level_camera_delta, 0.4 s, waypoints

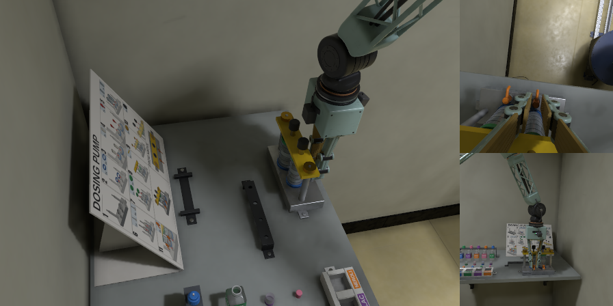R 246 808 719, 0 100 0, 21 0 -98, 22. Base. Camera 885, 3 73 68, 100 -4 0

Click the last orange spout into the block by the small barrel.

R499484500500500500500 B500500500
